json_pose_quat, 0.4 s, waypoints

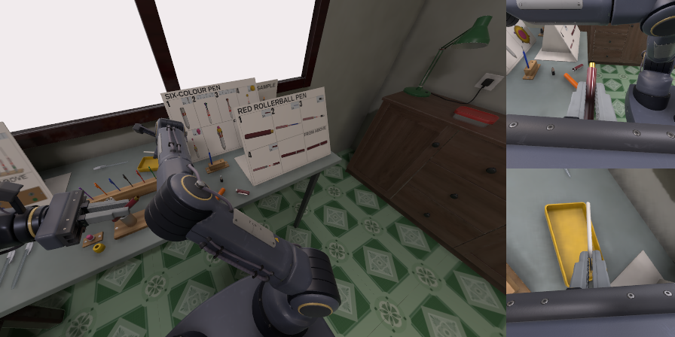R 695 31 78, 63 28 -73, 73 -54 42, 5. L 380 127 178, -6 -96 -26, -100 7 0, 12. Base. Camera 44 -38 527, 62 -34 -71, -48 -88 0
{"right": {"position": [0.695, 0.031, 0.078], "rotation": [0.044, 0.800, 0.475, 0.365], "gripper": 0.005}, "left": {"position": [0.380, 0.127, 0.178], "rotation": [0.444, 0.543, -0.580, 0.416], "gripper": 0.012}, "base": [0.000, 0.000, 0.000]}

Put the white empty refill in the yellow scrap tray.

{"right": {"position": [0.700, 0.038, 0.070], "rotation": [0.042, 0.800, 0.472, 0.367], "gripper": 0.000}, "left": {"rotation": [0.444, 0.542, -0.582, 0.413], "gripper": 0.000}}
